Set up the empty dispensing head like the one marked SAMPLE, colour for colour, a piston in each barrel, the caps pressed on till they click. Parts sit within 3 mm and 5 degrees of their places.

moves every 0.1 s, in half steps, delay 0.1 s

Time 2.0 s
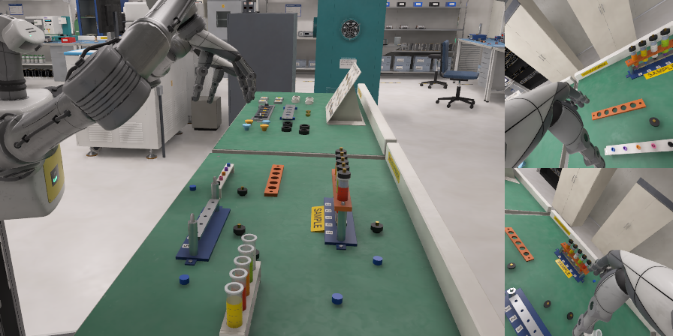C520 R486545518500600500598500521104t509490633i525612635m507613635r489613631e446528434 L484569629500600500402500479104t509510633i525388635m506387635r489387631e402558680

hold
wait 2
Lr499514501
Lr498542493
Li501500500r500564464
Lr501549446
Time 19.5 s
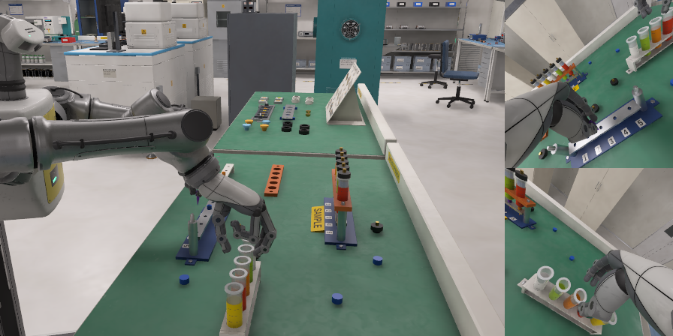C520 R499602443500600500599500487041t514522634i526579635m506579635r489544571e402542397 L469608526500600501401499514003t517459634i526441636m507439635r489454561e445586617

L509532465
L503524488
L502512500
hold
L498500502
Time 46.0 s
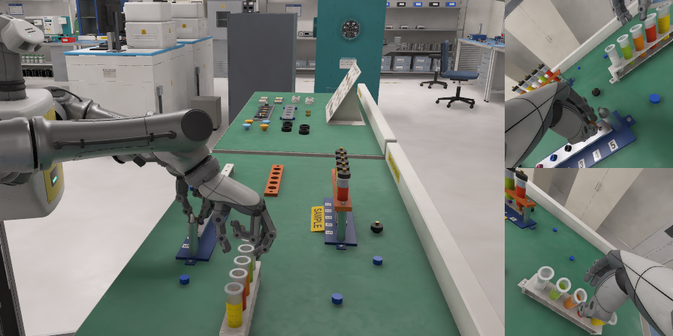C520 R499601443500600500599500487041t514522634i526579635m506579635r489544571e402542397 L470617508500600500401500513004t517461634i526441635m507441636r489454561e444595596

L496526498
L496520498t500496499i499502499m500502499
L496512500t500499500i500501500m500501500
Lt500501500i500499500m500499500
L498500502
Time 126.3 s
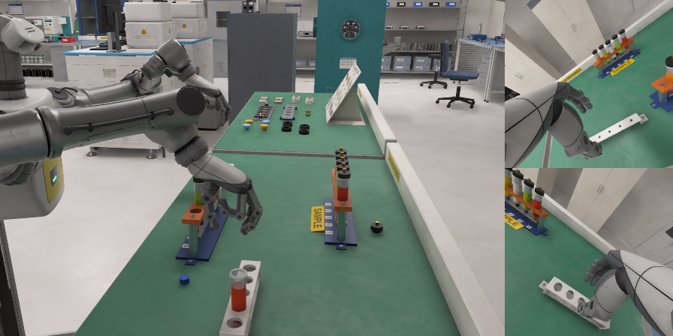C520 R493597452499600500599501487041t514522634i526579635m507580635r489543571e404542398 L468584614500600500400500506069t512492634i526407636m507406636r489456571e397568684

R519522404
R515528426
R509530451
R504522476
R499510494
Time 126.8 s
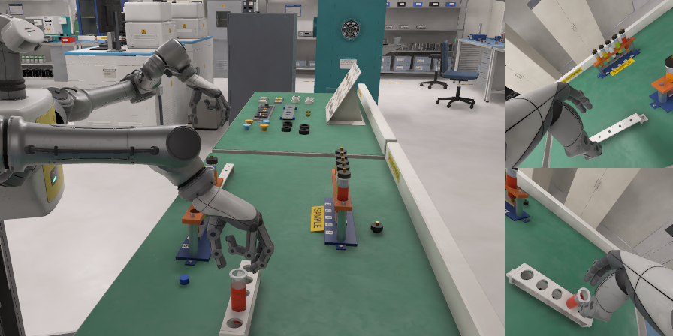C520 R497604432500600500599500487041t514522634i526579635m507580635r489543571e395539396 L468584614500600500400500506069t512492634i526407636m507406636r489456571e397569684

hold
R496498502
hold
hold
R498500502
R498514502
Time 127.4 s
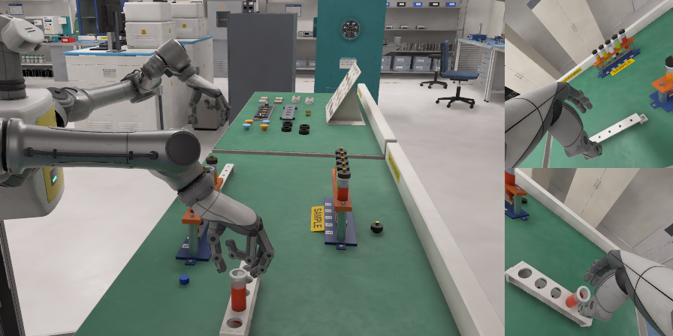C520 R497605432500600500599500487041t514522634i526579635m507580635r489543571e395539396 L468584614500600500400500506069t512492634i526407636m507406636r489456571e397568684

R496528502t500503500i500499500m500498500
R496528502t501506500i500495500m500495500
R498520502m500495500
R498510502t501505500i500495500m500495500
Rt501504500i500495500m500495500
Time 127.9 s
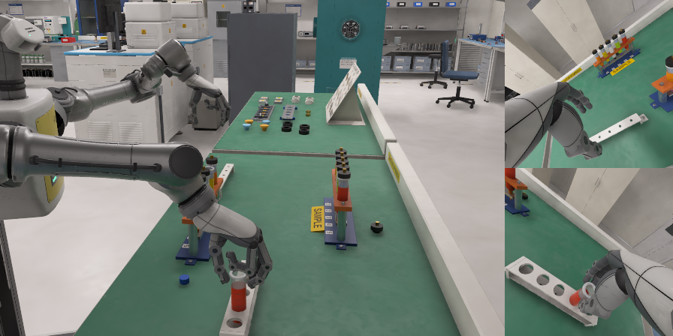C520 R497611432500600500599500487031t515528634i526575635m507575635r489543571e396540396 L468584614500600500400500506069t512492634i526407636m507406636r489456571e397568684

Rt501504500i500495500m500495500
Rt501504500i500495500m500495500
Rt501504500i500495500m500495500
Rt500499500i500495500m500500499
Rt500504499i499498500m500498499
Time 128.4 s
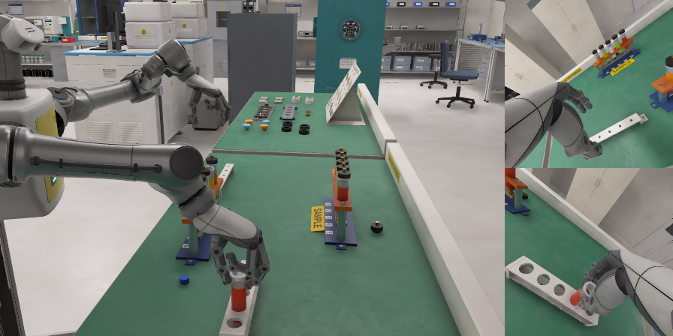C520 R497611432500600500599500487022t515531635i526568636m507570636r489543571e397540396 L468584614500600500400500506069t512492634i526407636m507406636r489456571e397568684

Rt501513496i499495498m500494497r500500498
Rt502517495i499494497m500492497r500500497
Rt501516496r500500497
R496494500t501515496r500500497
R496478500t501515496r500500497
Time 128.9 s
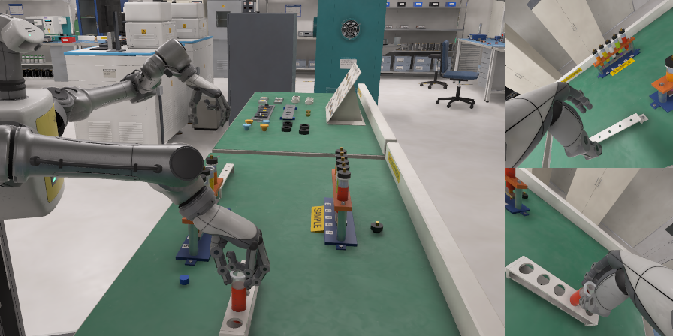C520 R497611432500600500599500487019t516533634i526567635m507569635r489544568e397540396 L468584614500600500400500506069t512492634i526407636m507406636r489456571e397568684

R498454502t501515496r500500497
R498426502t501515496r500501497
R497404506t501515496r500501497
R488400525t501515496r500501497
R481408548t501516495i498493498m499492497
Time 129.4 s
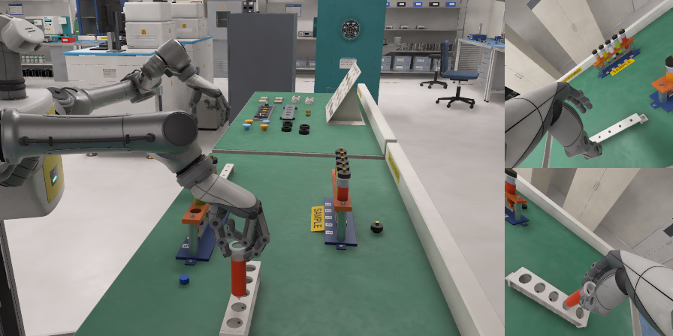C520 R497598433500600500599500487019t516533634i526567635m507569635r489544563e394538397 L468584614500600500400500506069t512492634i526407636m507406636r489456571e397568684

R471430573t502518494i498492498m499491497r500501498
R465452592t502520493i498491497m499490496
R460474602t502521493m500489496r500502499
R460486606t502520493
R458494607t502520493
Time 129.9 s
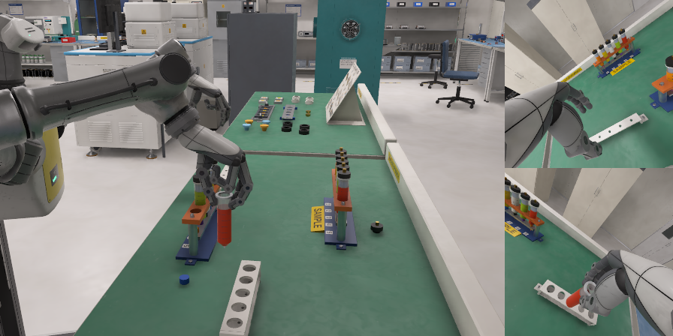C520 R489582454500600500599500487018t516534634i526567635m506569635r489547560e399539397 L468584614500600500400500506069t512492634i526407636m507406636r489456571e397568684

R458498607t502520493
R458500607t502520493
R461498608t502520493
R461498608t502520493
R458500607t502520493
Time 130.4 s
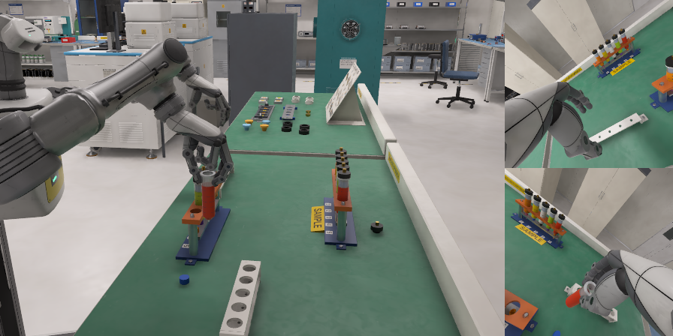C520 R480581479501600500599499486018t516534634i526567635m507569635r489547560e420546403 L468584614500600500400500506069t512492634i526407636m507406636r489456571e397568684

R458502605t502520493
R462504598t502520493
R469510575t502520493
R479518548t502520493
R488516523t502520493
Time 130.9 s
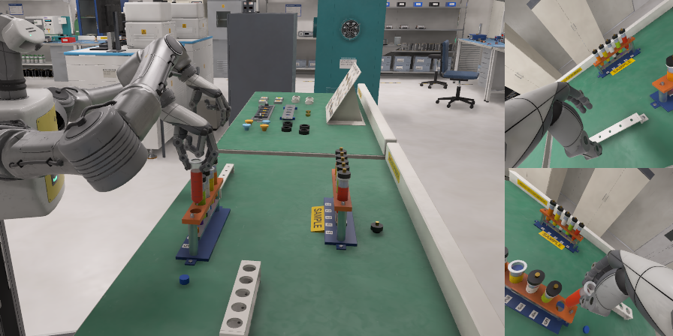C520 R470583506500600500599500487018t516534634i526568635m507569635r489547560e446549423 L468584615500600500400500506069t512492634i526407636m507406636r489456571e397568684

R495510507t502520493
Rt501514496i499493498m500492497
R498500498t501514496
Rt501514496
Rt501514496
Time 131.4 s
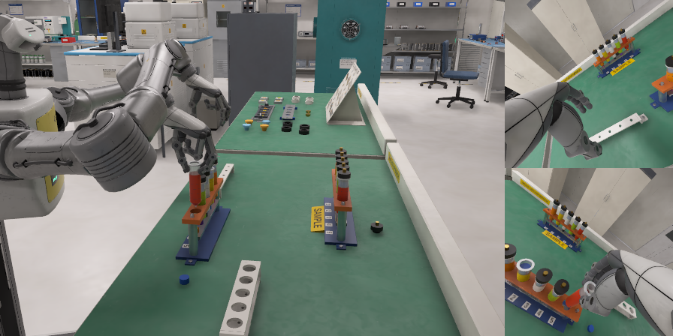C520 R469585507500600500599500487019t516533634i526567635m507569635r489547560e449550426 L468584614500600500400500506069t512492634i526407636m507406636r489456571e397568684

R498500500t501514496
R496512500500502500500t501514496
R494526503t501514496
R494534501t501514496
R496534500t501514496
R498532500t501514496
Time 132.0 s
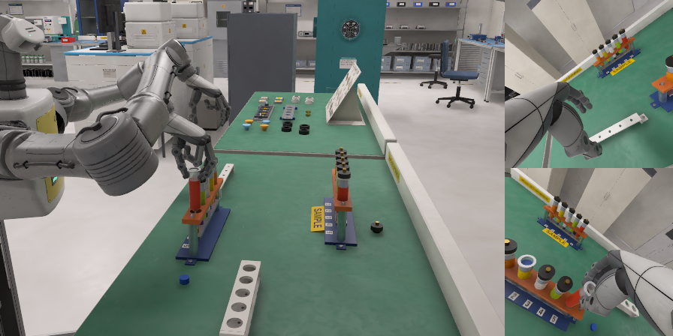C520 R469590508500600500599500486019t516533634i526567635m507569635r489547560e450552426 L468584614500600500400500506069t512492634i526407636m507406636r489456571e397568684

R498532500t501514496
R498532500t501514496
R498532500t501511497i499495499m500494498
R498520500t500504499i500498499m500498499
R496508498t500499500i500501500m500501500
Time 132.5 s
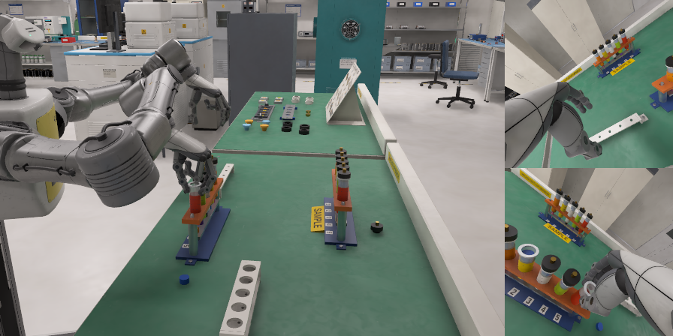C520 R469599508500600500599500486019t516533634i526568635m507569635r489547560e450557425 L468584614500600500400500506069t512492634i526407636m507406636r489456571e397568684

hold
R498500500i500501500m500501500
Rt500499500i500501500m500501500
Rt500497500i500503500m500503500
Rt499493500i500507500m500507500r500499503
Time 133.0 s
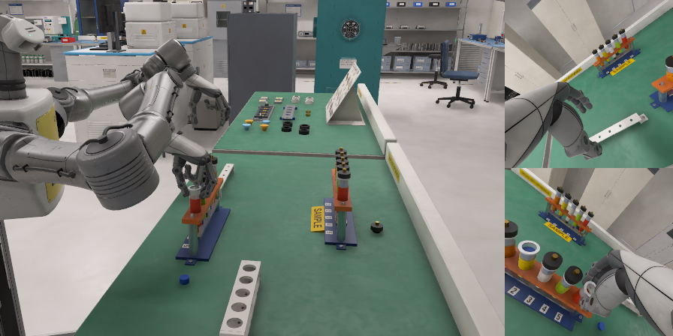C520 R469601508500600500599500486023t515531634i526569635m507572635r489547560e450558425 L468584614500600500400500506069t512492634i526407636m507406636r489456571e397568684

Rt499491500i500509500m500508500r500497507
Rt499494500m500505500r500497507
Rr500498506
Rr500499504
R498488498r500500503
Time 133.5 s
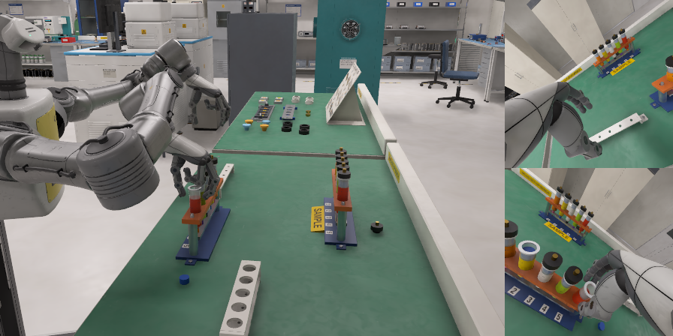C520 R469601508500600500599500486041t514522634i526579635m507580635r489544568e450558425 L468584614500600500400500506069t512492634i526407636m507406636r489456571e397568684

R498470498
R498456496500498500500t501504500i499497500m500496500
R497448492500496500500t500503500i499499500m500499500
R497458474500492500500t501509499i499496500m500496499r500500499
R495484450500484500500t500502500i500498500m500497500r500500501
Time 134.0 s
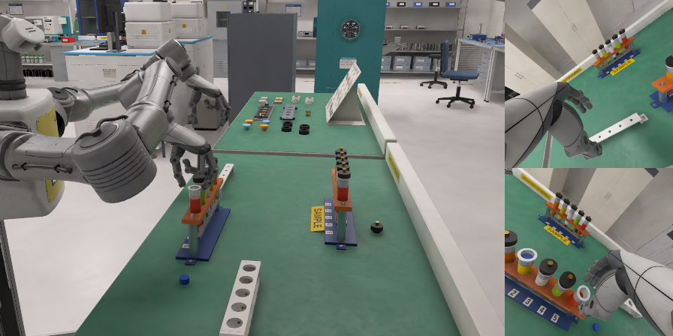C520 R469593507500600500599500487037t514525634i525577635m507577635r489544571e449553424 L468584614500600500400500506069t512492634i526407636m507406636r489456571e397568684

R493510428500476500500t500503500m500497500r500500501
R491530412500472500500t500510498i500495499m500494499r500500498
R491544408500470500500t500501500i500499500m500499500r500500499
R493554412502470500500t499496500m500502500r500500501
R494564424502474500500t499493501m500503501
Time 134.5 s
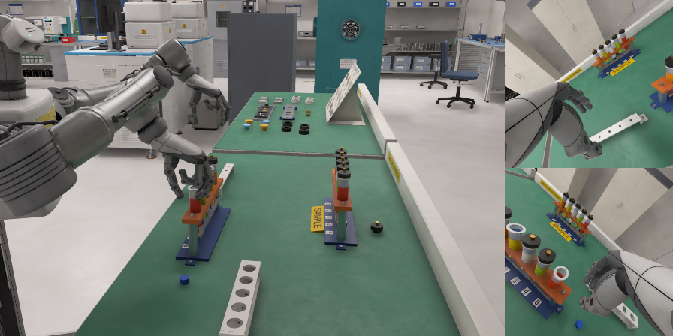C520 R468597489500600499600500508022t516534633i525573635m507572635r489544570e420550403 L468584614500600500400500506069t512492634i526407636m507406636r489456571e397568684

R495576434502478498500r500500501
R495584446502482498500
R496590458500486500500
R495586474500492500500
R497572486
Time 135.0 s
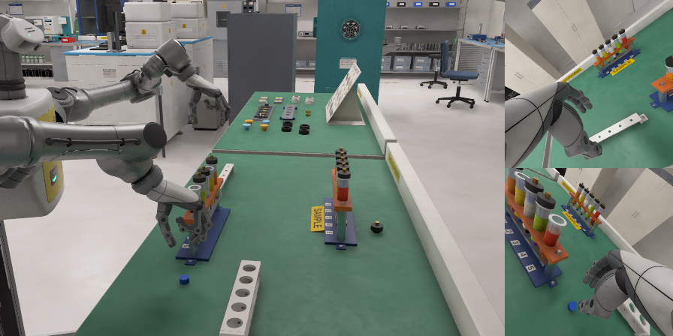C520 R467617473500600499596500528031t515527634i525574635m507575636r489544572e397540397 L468584614500600500400500506069t512492634i526407636m507406636r489456571e397569684

R496548496
R496524500500500500500
R498508500
hold
R498498500
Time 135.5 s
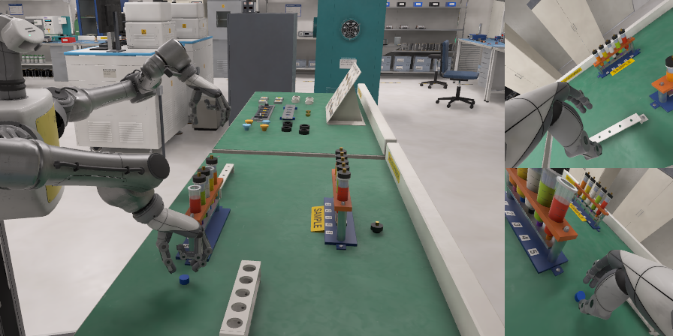C520 R466628471500600500596500529031t515527634i525574635m507575636r489544572e399543396 L468584614500600500400500506069t512492634i526407636m507406636r489456571e397568684

hold
hold
R498506500
R498522500500498500500
R498530502t501504500i500497500m500496500
R498526502t501505500i500496500m500494500
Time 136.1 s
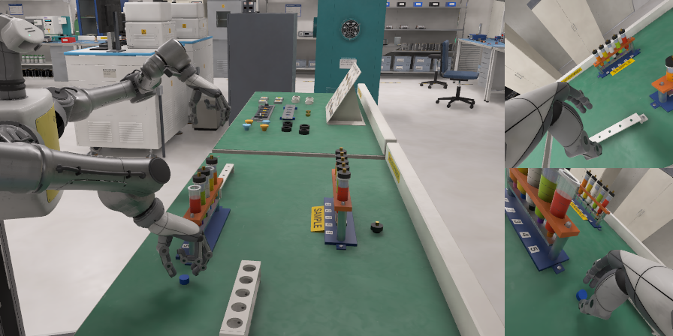C520 R466631471500600500595500530031t515527634i525574635m507575636r489544572e400544396 L468584614500600500400500506069t512492634i526407636m507406636r489456571e397568684

R498516500t501505500i500496500m500494500
R496504500500500498500t501504500i500496500m500494499
Ri500496500m500494499
Rt501503500i500496500m500495500
R500498500t500499500i500496500m500501500
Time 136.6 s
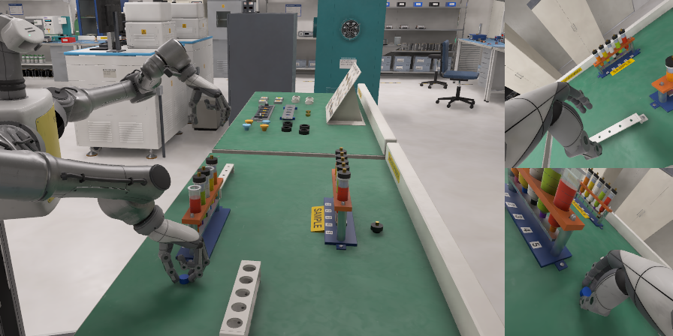C520 R466634471500600500595500530018t516533634i525567635m507566635r489544572e402547396 L468584614500600500400500506069t512492634i526407636m507406636r489456571e397568684

Ri500496500
Ri500495500
Ri500495500
Rt500505499i500499499m500498499r500500499
Rt501511497i499497498m499495498r500500497
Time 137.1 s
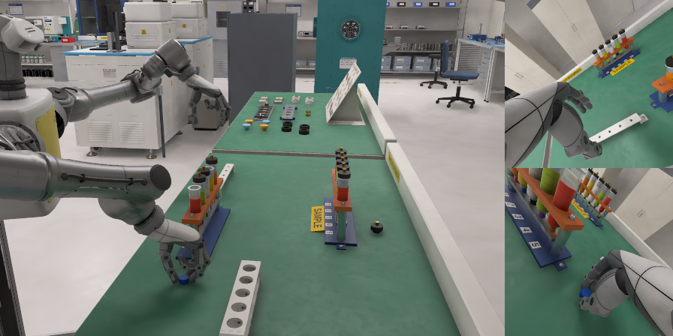C520 R467634471500600500595500530018t515531634i526562636m507567635r489544572e402547396 L468584614500600500400500506069t512492634i526407636m507406636r489456571e397568684

Rt501511497r500500497
R498488500t501510498i499495499m500496499r500500497
R498466502t501511497i499493498m500495498r500500497
R498440504t501513496i499492497m500494497r500500497
R499416508500502500500t501513496m500494498r500500497
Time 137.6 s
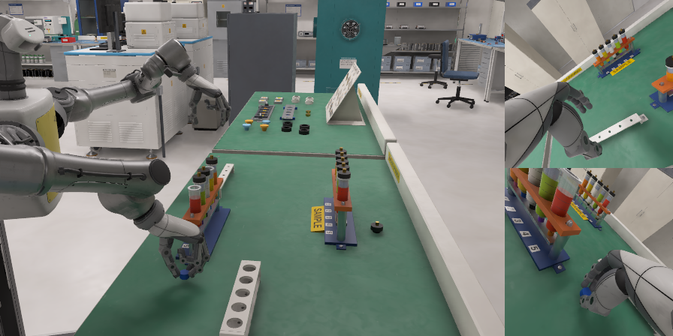C520 R467631471500600500595500530014t516534634i526563635m507565635r489544567e401545396 L468584614500600500400500506069t512492634i526407636m507406636r489456571e397568684

R500400518500506500500t501515496i498492497m500493498r500501497
R499396530500510500500t501517495i498491497m499492497r500501497
R500400544500514502500t501519494i498490496m499491496r500501497
R504404558502520502500t501520493i498489496
R505416574500526500500t501520493r500501498
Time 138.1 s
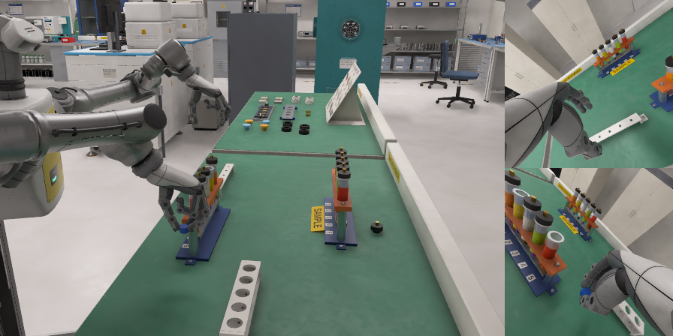C520 R467605479500600500598500521012t516535634i526562635m506564634r489545562e399541397 L468584614500600500400500506069t512492634i526407636m507406636r489456571e397568684

R505428586500530500500t501520493
R505442594500532500500t501519493r500502499
R506454598498532500500t501519493
R503474586498528500500t501519494m500491496
R500498562498520500500t500519494
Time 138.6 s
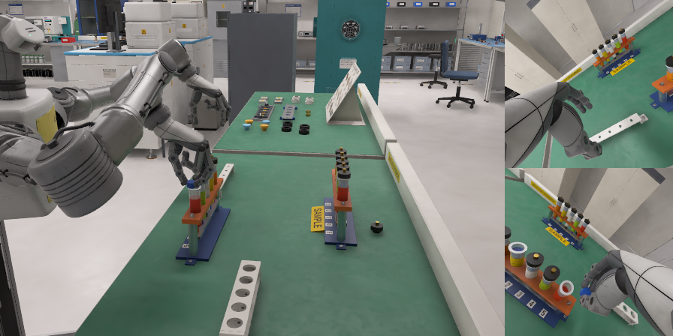C520 R469589501500600501600500494012t516535634i526562635m506564634r489547560e438555413 L468584614500600501400500506069t512492634i526407636m507406636r489456571e397568684

R499512534498512498500t500519494
R499512514t500520493
Rt500517495i498492497m499493497
Rt499513496i498493498m500494498
R498500498t499513497
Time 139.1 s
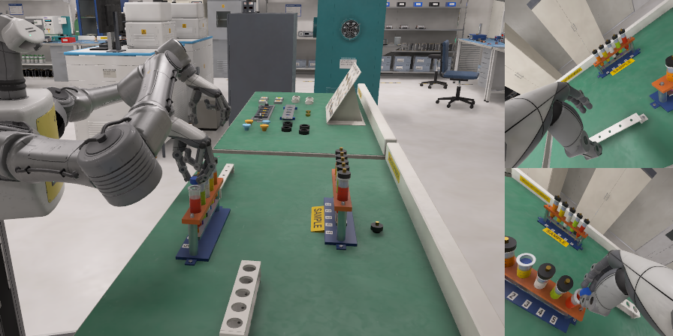C520 R469591507501600500599499487013t516534634i526562635m506564634r489547560e451556426 L468584614500600500400500506069t512492634i526407636m507406636r489456571e397568684

Rt499513496
Rt499514496
R498502500t501515496i499493498
R496508500500500502500t501515496
R496512500t501515495
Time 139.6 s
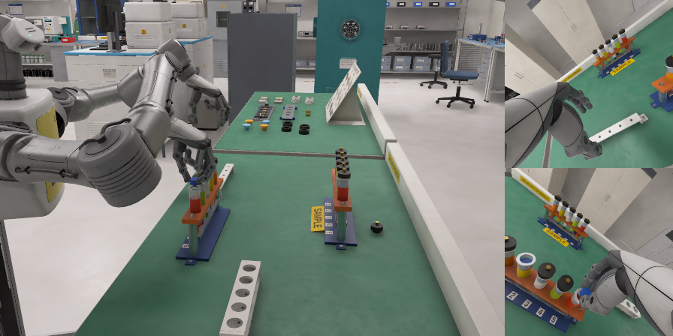C520 R469592507501600500599499487013t516534634i526563636m507565635r489547560e451556426 L468584614500600500400500506069t512492634i526407636m507406636r489456571e397568684

R498512500t501514495m499494497
R498510500t501507498i499497499m499497499
R498506500t500500501i500499500m501500500
R498504500t500499500i500501500m501500500
Rm500501500
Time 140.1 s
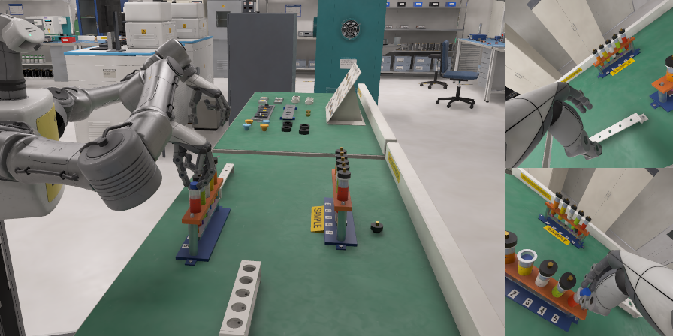C520 R469594508500600500599500487015t516533635i526563636m507565635r489547560e451558426 L468584614500600500400500506069t512492634i526407636m507406636r489456571e397568684

Rt500500499i500501500m500501500
Ri500502500m500502500
Rt499496500i500506500m500506501
Rt499492500i500513499m500511501r500498505
Rt499494500m500511500
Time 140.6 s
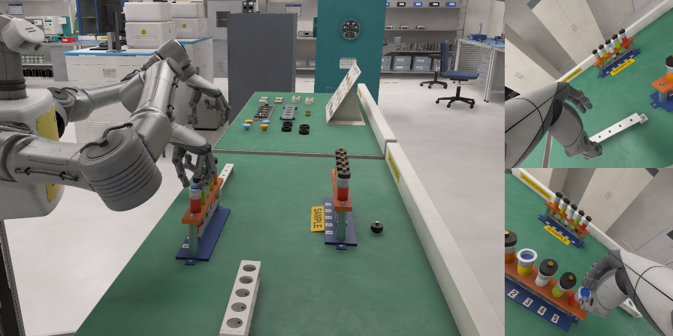C520 R469595508500600500599500487022t515530634i526568636m507569635r489547560e451558426 L468584614500600500400500506069t512492634i526407636m507406636r489456571e397568684

Rt500498500i500505500m499509501r500499506
Rt500501500i500499500m499503500r500499506
R498496500m500498500
R498482498i500499500m500496500r500499503
R498466496r500499502
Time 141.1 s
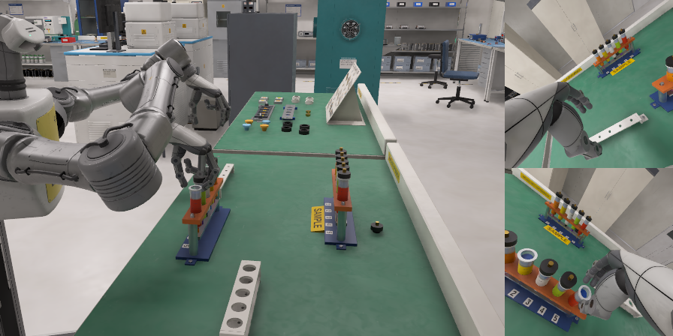C520 R469594508500600500599500487033t515526634i526575635m507577635r489544570e451558426 L468584614500600500400500506069t512492634i526407636m507406636r489456571e397568684

R496466480
R496476458500502500500t500498500i500502500m500502500
R495498430500504500500t499495500i500506500m500506500
R493518412502504500500t499495500
R492530402500504500500
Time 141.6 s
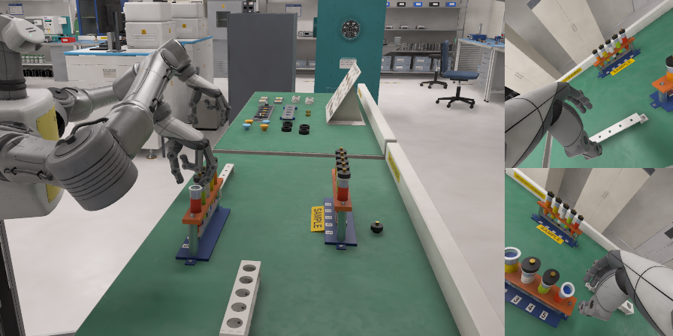C520 R469590497500600500599500485039t514523634i526579635m507579635r489543571e443555418 L468584614500600500400500506069t512492634i526407636m507406636r489456571e397568684

R494534400500506500500
R494534400500506500500t500499500
R492534400500504500500
R492532400500504500500
R494532400500506500500
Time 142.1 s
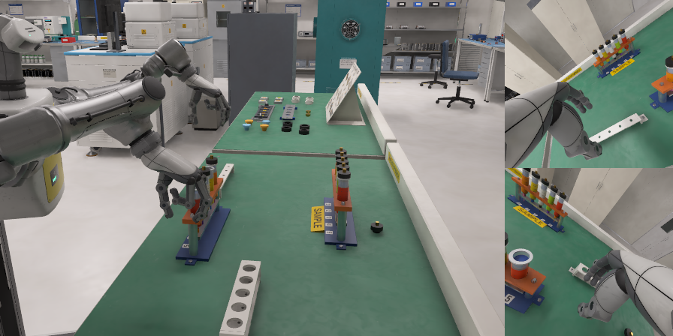C520 R467600471499600500598501481043t514521634i526581635m506581635r489543571e407545398 L468584614500600500400500506069t512492634i526407636m507406636r489456571e397568684

R494534400500506498500
R494534400502506498500
R494532400502506500500
R494534398500506500500
R494534398500506498500
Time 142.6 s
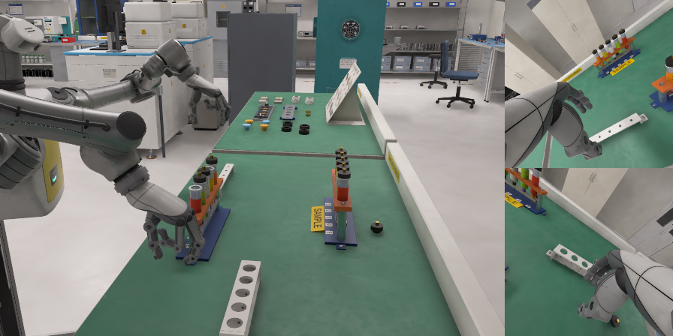C520 R466609445499600501597501477044t514521634i526581635m506581635r489543571e379524401 L468584614500600500400500506069t512492634i526407636m507406636r489456571e397569684

R494534400500506498500
R492534400
R492534400500504500500
R492534402500506500500
R493536406498506498500
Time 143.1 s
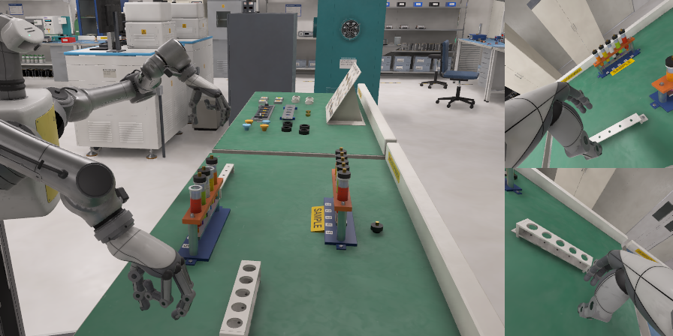C520 R465618418499600501596501473044t514521634i526581635m506581635r489543571e372518405 L468584614500600500400500506069t512492634i526407636m507406636r489456571e397569684

R495538426498504498500
R495536450
R498524476500502500500
R497510492
R498502500
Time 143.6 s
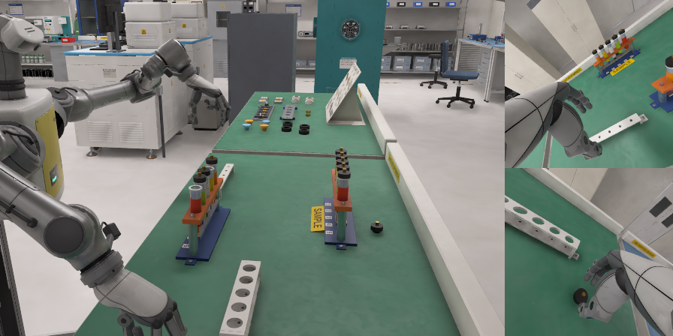C520 R464627404499600501595501470044t514521634i526581635m506581635r489543571e375520404 L468584614500600500400500506069t512492634i526407636m507406636r489456571e397569684

hold
hold
hold
R498504500
R498518500498500498500
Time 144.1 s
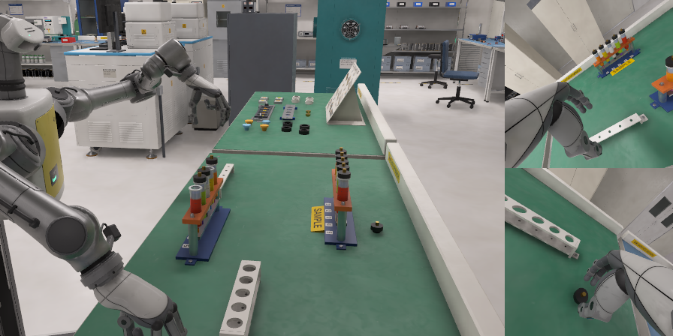C520 R464628404500600501595501470044t514521634i526581635m506581635r489543571e375520403 L468584614500600500400500506069t512492634i526407636m507406636r489456571e397569684

R498526500498502498500t500503500i500497500m500497500
R498524502t501505500i500495500m500495500
R498516502m500495500
Rt501504500i500495500m500495500
Rt501504500i500495500m500495500
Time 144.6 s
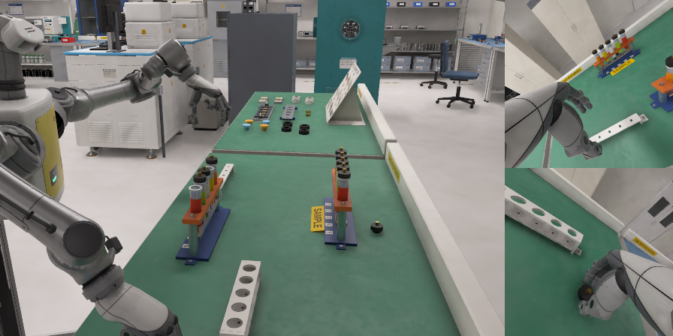C520 R464634404500600500595500469034t514525634i526576635m506576635r489543571e378523402 L468584614500600500400500506069t512492634i526407636m507406636r489456571e397569684

Ri500495500m500495500
Rt501504500i500495500m500495500
Rt500499500i500495500m501500500
Rt500501500i499500500m500499500
Rt501509498i499497499m500495498r500500499
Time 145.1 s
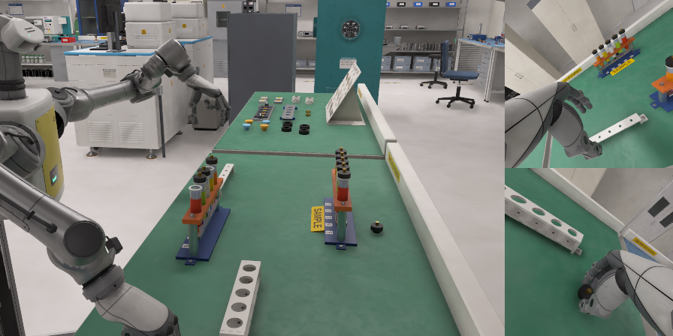C520 R464633404500600500595500469027t515527634i526569636m507571636r489543571e378523402 L468584614500600500400500506069t512492634i526407636m507406636r489456571e397569684

Rt502517496i499493498m500492497r500500497
Rt502519494i499491497m500491496
Rt502520494i499491497m499490496r500500497
R496490504t502519494i498491497r500500497
R497472510t502520494i498490497r500500497
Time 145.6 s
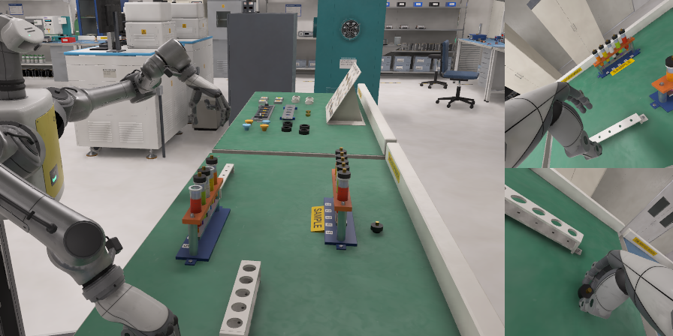C520 R464633404500600500595500469024t515530634i526569635m506570635r489543568e378523402 L468584614500600500400500506069t512492634i526407636m507406636r489456571e397569684

R499458530500498500500t502520494m500489496r500500497
R502450560t502520494r500501497
R504450584500496500500t502521494r500501497
R506450596500496500500t502521494r500501497
R506452600500496500500t501521494r500501498
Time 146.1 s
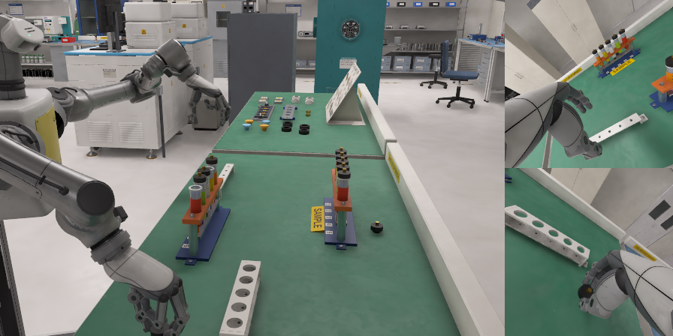C520 R465623418500600500596500471024t515530634i525569635m507570635r489544563e375520404 L468584614500600500400500506069t512492634i526407636m507406636r489456571e397569684

R504454602500496500500t501521494
R504456602500496500500t501521494r500502499
R504456602500496500500t501521494
R506456602502496502500t501521494
R506456602502496502500t501521494
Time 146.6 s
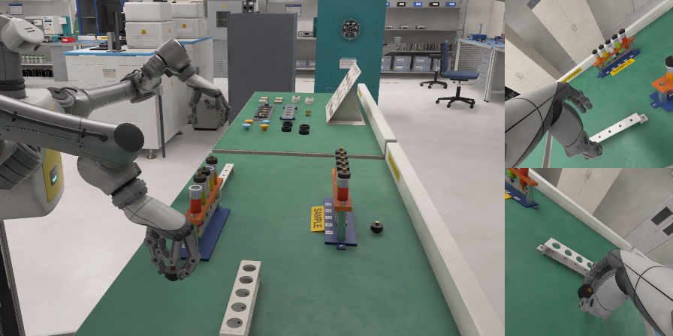C520 R467611444501600499597499474024t515530634i525569635m507570635r489547560e379523402 L468584614500600500400500506069t512492634i526407636m507406636r489456571e397569684

R506456602500496500500t501521494
R504456600500496500500t501521494
R506456600500496500500t501521494
R506456602500494500500t501521494
R506456604t501521494
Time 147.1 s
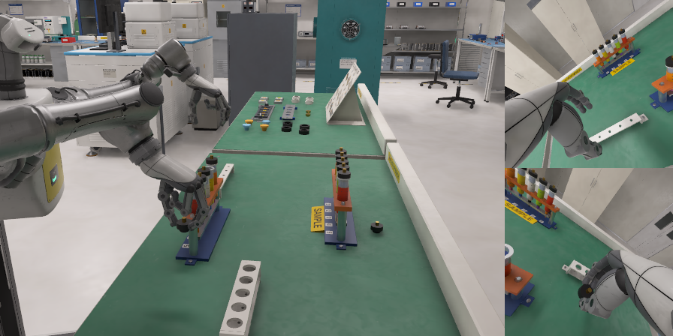C520 R469599470501600499597499477024t515530634i525569635m507570635r489547560e402542397 L468584614500600500400500506069t512492634i526407636m507406636r489456571e397568684

R504456604500496502500t501521494
R504456604500496502500t501521494
R504456604500494500500t501521494
R504454604t501521494
R504454602498496500500t501521494
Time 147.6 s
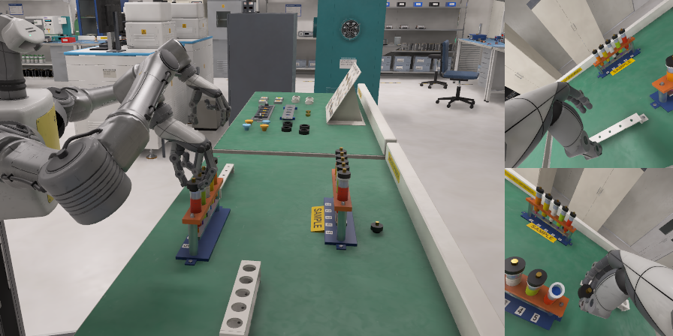C520 R471588497501600500598500481024t515530634i525569635m507570635r489547560e441559415 L468584614500600500400500506069t512492634i526407636m507406636r489456571e397568684

R504458602498496500500t501521494
R504460604500496500500t501521494
R504466604502496500500t501521494
R504476604502496500500t501521494
R504498598502496500500t500521494
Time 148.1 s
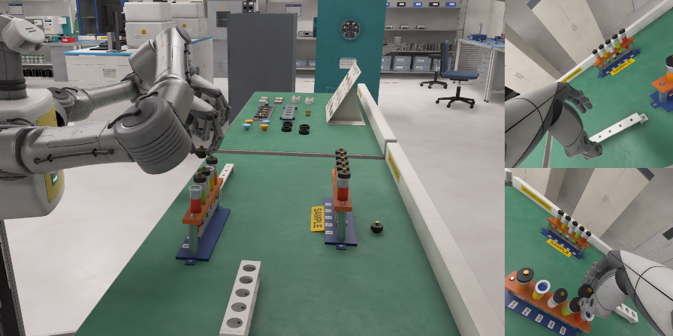C520 R473578524500600499599500484024t515530634i525569635m507570635r489547560e460549444 L468584614500600500400500506069t512492634i526407636m507406636r489456571e397568684

R504526584502496498500t500521494
R502548560t500521494
R501558532502498500500t500521494
R499550512t500521494
R498530500t500521494
